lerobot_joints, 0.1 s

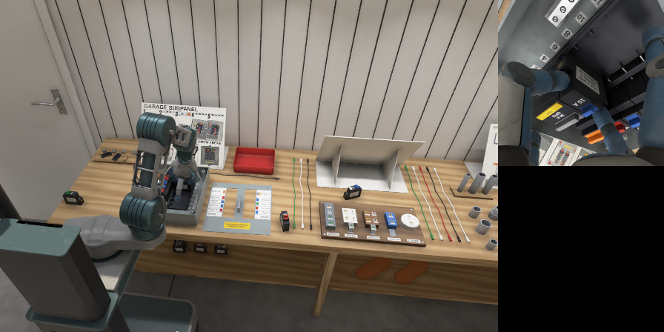R joints 82 -71 27 115 -16 28 -93, 484 -153 869, 19 22 -96, -5 98 21, 47, tips 0 -32 156, 97 0 156, 0 34 157, -98 0 156. Torso joints 594. Base. Camera -621 -589 1939, 76 9 -65, 13 -99 1
{"j1.pos": 81.7, "j2.pos": -70.9, "j3.pos": 27.2, "j4.pos": 115.2, "j5.pos": -16.3, "j6.pos": 28.0, "j7.pos": -93.3, "grip.pos": 29, "thumb_x.pos": 0.0, "thumb_y.pos": -31.5, "thumb_z.pos": 155.6, "index_x.pos": 97.2, "index_y.pos": 0.0, "index_z.pos": 155.7, "middle_x.pos": 0.0, "middle_y.pos": 34.5, "middle_z.pos": 157.3, "ring_x.pos": -97.5, "ring_y.pos": 0.0, "ring_z.pos": 155.6, "t1.pos": 593.9, "forward.pos": 0.0, "left.pos": 0.0, "turn_left.pos": 0.0}

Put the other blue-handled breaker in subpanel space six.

{"j1.pos": 81.5, "j2.pos": -71.0, "j3.pos": 26.9, "j4.pos": 115.2, "j5.pos": -16.1, "j6.pos": 28.2, "j7.pos": -93.0, "grip.pos": 20, "thumb_x.pos": 0.0, "thumb_y.pos": -16.7, "thumb_z.pos": 149.6, "index_x.pos": 98.2, "index_y.pos": 0.0, "index_z.pos": 155.5, "middle_x.pos": 0.0, "middle_y.pos": 8.3, "middle_z.pos": 146.3, "ring_x.pos": -97.5, "ring_y.pos": 0.0, "ring_z.pos": 155.7, "t1.pos": 594.1, "forward.pos": -0.1, "left.pos": 0.0, "turn_left.pos": 0.0}
